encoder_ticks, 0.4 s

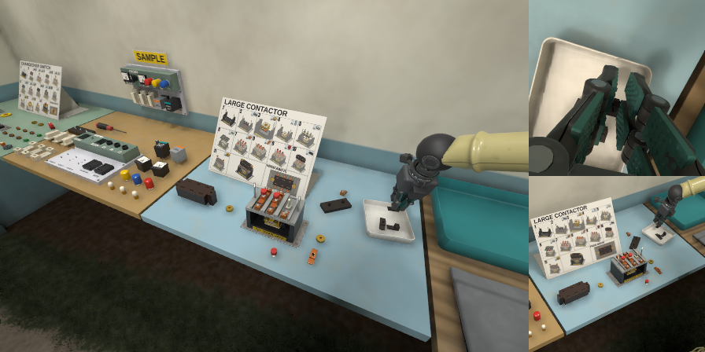R joints 128 41 42 110 -85 -52 57, 772 -218 73, 31 2 -95, 7 -100 0, 11. Torso joints 567. Base. Camera 134 24 580, 76 23 -60, 29 -96 0
3509,2514,2528,3305,1078,1455,2697,11,567,0,0,2048

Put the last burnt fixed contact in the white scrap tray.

3506,2512,2519,3303,1069,1458,2712,7,567,0,0,2048
